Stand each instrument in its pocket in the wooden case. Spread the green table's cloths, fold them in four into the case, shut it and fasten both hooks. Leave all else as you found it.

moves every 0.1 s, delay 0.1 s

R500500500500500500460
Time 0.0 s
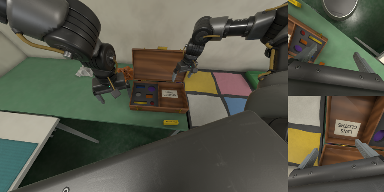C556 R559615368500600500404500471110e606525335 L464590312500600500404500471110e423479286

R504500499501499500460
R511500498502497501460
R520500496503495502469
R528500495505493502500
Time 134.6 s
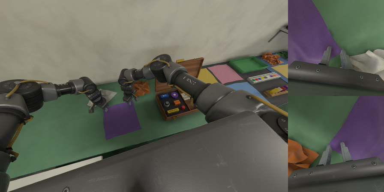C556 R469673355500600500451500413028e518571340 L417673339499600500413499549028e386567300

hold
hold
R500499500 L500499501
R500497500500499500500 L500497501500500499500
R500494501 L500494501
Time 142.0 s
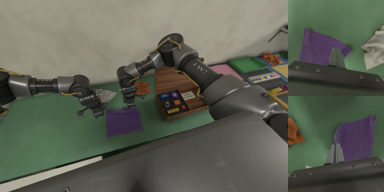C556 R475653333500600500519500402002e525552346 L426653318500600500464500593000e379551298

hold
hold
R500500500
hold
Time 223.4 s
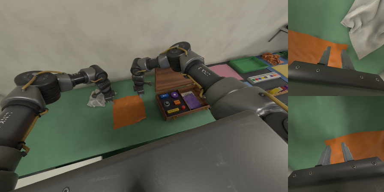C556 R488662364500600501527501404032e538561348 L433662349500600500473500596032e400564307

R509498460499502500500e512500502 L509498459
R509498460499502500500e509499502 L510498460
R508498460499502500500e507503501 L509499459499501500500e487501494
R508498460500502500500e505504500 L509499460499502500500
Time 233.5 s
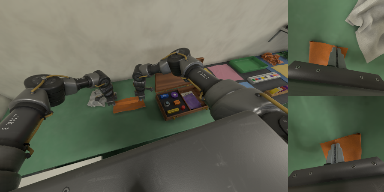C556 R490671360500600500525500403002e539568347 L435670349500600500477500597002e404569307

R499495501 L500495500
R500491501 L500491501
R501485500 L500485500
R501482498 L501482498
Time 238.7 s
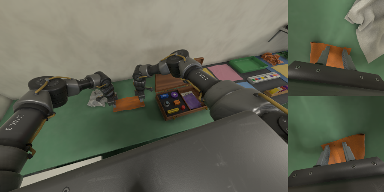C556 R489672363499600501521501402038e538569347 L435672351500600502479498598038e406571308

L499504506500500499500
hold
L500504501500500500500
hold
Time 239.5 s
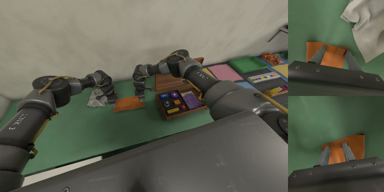C556 R489672363499600501521501402038e538569347 L435672353500600501479499598060e408571308

R504490494 L500490493
R503493495 L501493494
hold
L500500500
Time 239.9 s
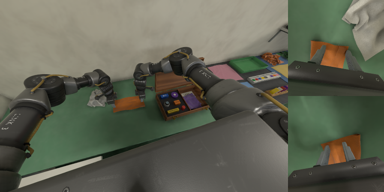C556 R490669361499600501521501402038e541567348 L435669351500600501479499598060e404569308

hold
hold
hold
R500500498
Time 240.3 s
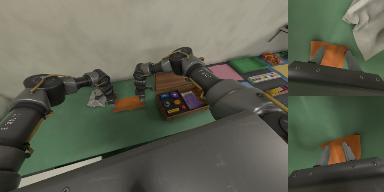C556 R490669361499600501521501402038e541567348 L435669351500600501479499598060e404568307

hold
hold
hold
R501498498500498499470 L500499496499503500460
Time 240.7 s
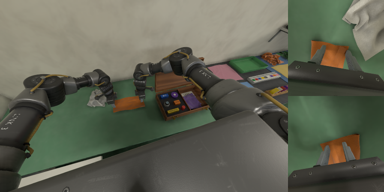C556 R490669361499600501521501402038e541567348 L435669351500600501479499598060e404568307

R501497495499496499500 L500499493499506500460
R501499495500496499500 L501500492499507500460
R501501496500497500500 L501502494500507500463
R500502498 L501502497
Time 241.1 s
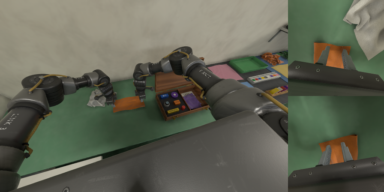C556 R491668360500600500525500403023e541566348 L435669349500600500485500599030e403568307

R500503499 L501503499
R500506500 L501506500
R500509500 L500508500
R500508500 L500508499
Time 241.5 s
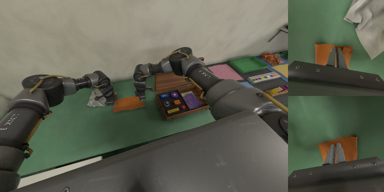C556 R491670359500600500526500403006e541567348 L435670348500600500489500599005e403569307

R500506500 L500506499
L500503500
hold
hold
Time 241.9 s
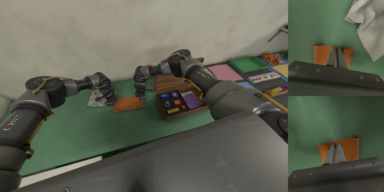C556 R490672359500600500526500403006e540569347 L435672348500600500489500599005e404570307

hold
R500501501500500500524 L500502501500501500525
R499501505 L499503505
R498501508 L499503509
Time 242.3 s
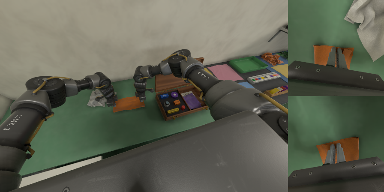C556 R490672359500600500526500403012e540569348 L435672348500600500490500599008e404570307

R498501508 L499503507
R499501505 L499504503
R500502503 L499504502
R500503501
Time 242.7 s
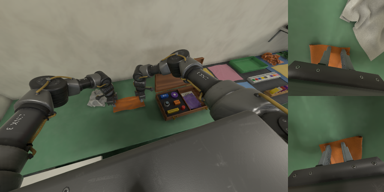C556 R490672362500600500526500403030e538569347 L435672351500600500490500599030e406571308

R500503501
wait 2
R499504504501500499528 L499504504500500500528
R497504509 L498504509
R497504511 L498504511500499500500
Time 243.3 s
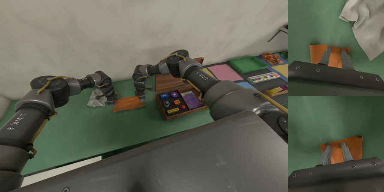C556 R489673363501600501526501403032e538569348 L435672352500600500490500599037e407571308

R498504508 L499504508
R500505503
hold
hold
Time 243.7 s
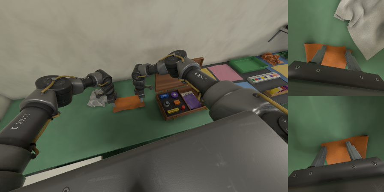C556 R489673366501600501526500403058e536569347 L435672355500600500489500599058e410571309

hold
R500501502 L499501501
R500496501 L499496501
R499490498 L500490498501500500500
R498486493 L502486494501499500500
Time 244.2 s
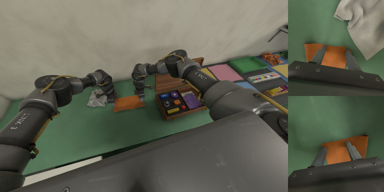C556 R489672365501600501526500404058e536569347 L435672354500600500489500599058e410570308

R496488482500502501500 L505488486500494500500
R495494474499503501500 L508494481500490500500
R496502476499503501500 L507502483500492500500
R497508483 L504508489
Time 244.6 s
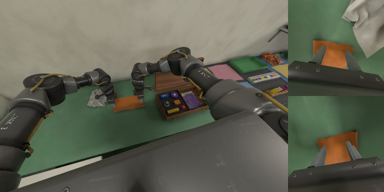C556 R488668359500600501524501403058e539567348 L436667350500600501482499598058e404568307

R499512492500500500500 L502511495
R500513497 L501511498
R500511499 L500508500
R500507500 L500505500
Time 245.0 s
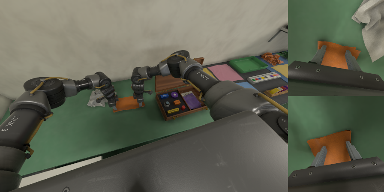C556 R487672354500600500523500403058e539570347 L438671346500600501479499598058e403571306

R500505500
L500502500
hold
R500505500
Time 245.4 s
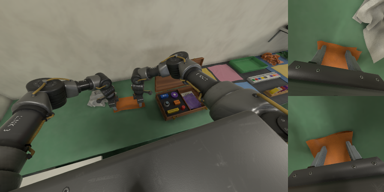C556 R487673354500600500523500403058e538571347 L438672347500600501479499598058e404572307

hold
hold
L500500499
L501499497499500500500
L501499495
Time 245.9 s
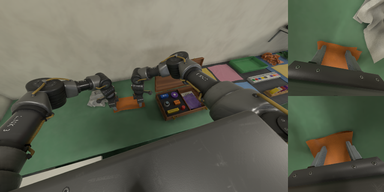C556 R487673354500600500523500403058e538571347 L438672346500600500479500598058e403572306

L501500494
L501500494
L501500494
L501500495
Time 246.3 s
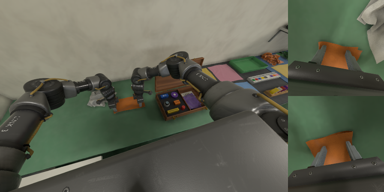C556 R487673354500600500523500403058e538571347 L438672343500600500479500598058e402572306

L501501496
hold
hold
hold
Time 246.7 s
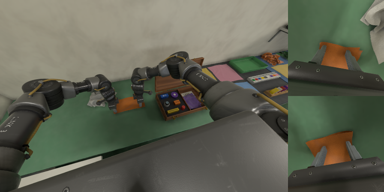C556 R487673354500600500523500403058e538571347 L439672342500600500479500598058e401572306

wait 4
L500502502
R500503500
R500497500500498500500 L500498500
R500491500500496500500 L499493500
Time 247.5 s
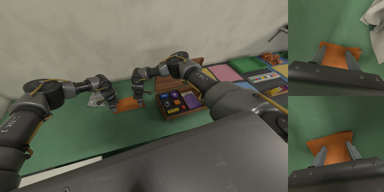C556 R487672354500600500523500403058e538571347 L439672342500600500479500598058e401572305

R499481500501493500500 L499489500
R499475500501491500500e501479505 L500487499
R498477499500489500500e499480504 L500484499
R496483499499487500500e497485502 L499482500
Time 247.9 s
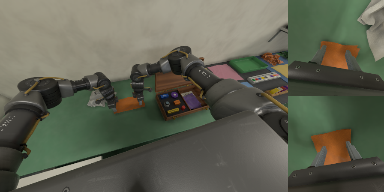C556 R486665354500600501534501406058e539566348 L439668342500600500479500598058e400570305

R494491499500486500500e492490501 L496482500
R492496499500485500500 L493483499
R492498499500485500500 L490485497
R491498499500486500500 L486488496e487487497
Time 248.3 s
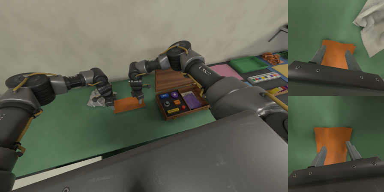C556 R484661354500600500553500415058e537560348 L437660341500600500479500598058e397565305

R492499499500486500500 L484492496
R492499499500486500500 L483494496500499500500
R492499499500486500500 L482496497
R492499499500486500500 L481497497500499500500
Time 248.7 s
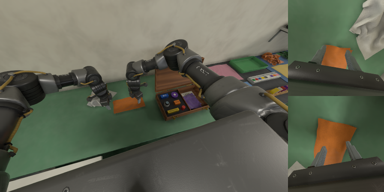C556 R480660353500600500569500428058e533559348 L430656340500600500478500598058e391561303

R492499499500486500500 L481497496
R492499498500486500500 L481496496
R492499499500486500500 L482496496500499500500
R492499499500486500500 L482497496
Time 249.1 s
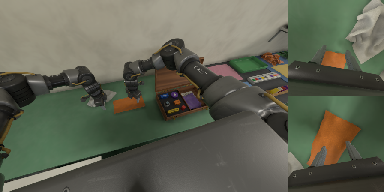C556 R477660353500600500583500444058e529558347 L422655339500600500477500597058e384559300

R492499499500486500500 L482497496
R493499499501486500500 L482497496
R492499499501486500500 L481497496500499500500
R492499499500486500500 L481496496
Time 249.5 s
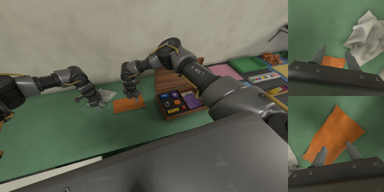C556 R474660352500600500593500462058e525556346 L414654337500600500476500597058e378558297

R492499499500486500500 L481496496500499500500
R492499498500486500500 L482496496
R492498499500485500500 L482497495500499500500
R492498499500486500500 L482497495
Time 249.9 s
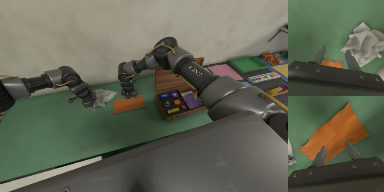C556 R470659352500600500598500482058e521555344 L406652335500600500475500597058e373557293

R492499499500486500500e488495496 L482497496
R492499499500486500500e489493495 L482496496500499500500
R492498499500486500500 L482496496
R492499499500486500500 L482497496500499500500
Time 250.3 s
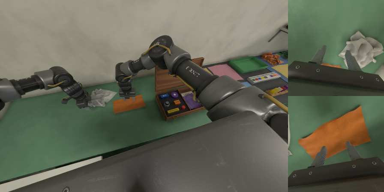C556 R467659352500600500600500503058e517553342 L398651334500600500474500597058e368556289

R494500499500487500500 L484497497
R494499499500489500500 L486497497
R496499499500492500500 L490498498
R497499499500495500500 L493499499
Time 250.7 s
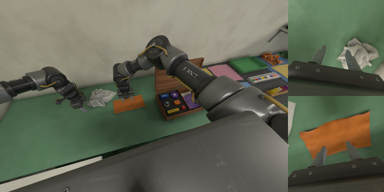C556 R464659351500600500598500521058e513552341 L392650332500600500473500596058e364554285

Re501503500 L496499499
L499499500500499500500e500497501
Le501495502
hold
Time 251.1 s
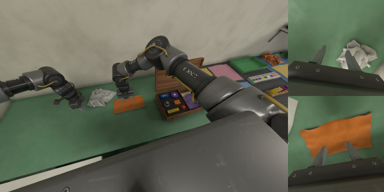C556 R463658351500600500597500524058e513552341 L390649332500600500472500596058e363553284

L500500499
R500502500500499500484
R501512500
R501523501
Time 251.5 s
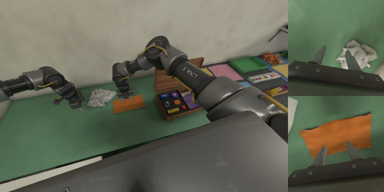C556 R463659351500600500597500525058e513552341 L390649332500600500472500596058e363552285

R502530501500500501500e501530497
R502529501
R502520501
R500511500
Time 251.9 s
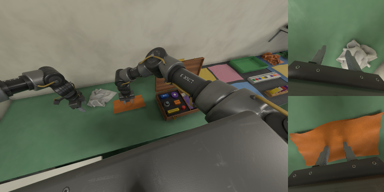C556 R464670351500600500597500525042e512563339 L390649332500600500472500596058e363552285

hold
hold
hold
hold
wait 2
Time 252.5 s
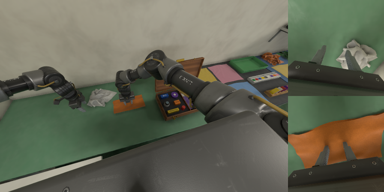C556 R464672352499600500597501525042e512565338 L390649332500600500472500596058e363552285

R501500501
hold
hold
hold
R500500500500500500497
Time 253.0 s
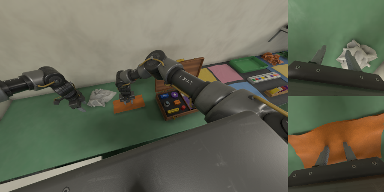C556 R464672352499600500597501525042e512565338 L390649332500600500472500596058e363552285

R500502500
R500503499500500500497
R500504499500500500497
R500504499500500500497
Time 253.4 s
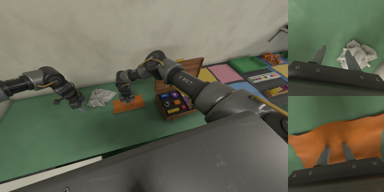C556 R464672352500600500597500525037e512565338 L390649332500600500472500596058e363552285

hold
R500504500499500500497
hold
R500503500500500500497
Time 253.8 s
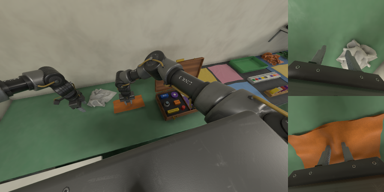C556 R464672352500600500597500525033e511565338 L390649332500600500472500596058e363552285

hold
R500504500500500500497
hold
R501503500500500500497
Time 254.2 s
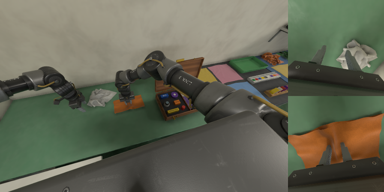C556 R464672352500600500597500525028e511565338 L390649332500600500472500596058e363552285

hold
R501503500500500500497
hold
R500503500500500500497
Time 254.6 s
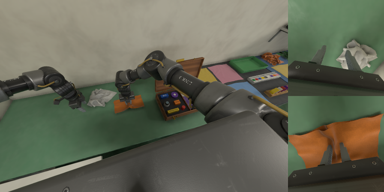C556 R464672352500600500597500525023e511565338 L390649332500600500472500596058e363552285

hold
R500504499500500500497
hold
R501503500499500500497
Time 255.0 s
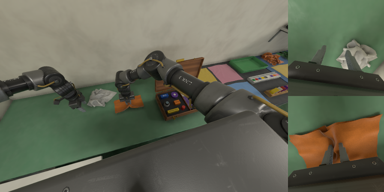C556 R464672352500600501597500525018e511565338 L390649332500600500472500596058e363552285

hold
R501504500500500500497
hold
R501503500500500500497
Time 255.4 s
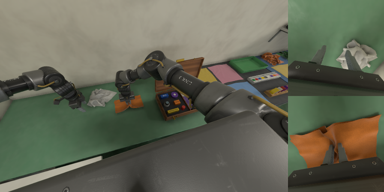C556 R464672352500600500597500525013e511565338 L390649332500600500472500596058e363552285

hold
R500504500500500500497
hold
R500503499500500500497
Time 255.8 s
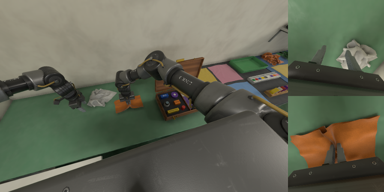C556 R464672352500600500597500525008e511565338 L390649332500600500472500596058e363552285

hold
hold
R501504500
hold
hold
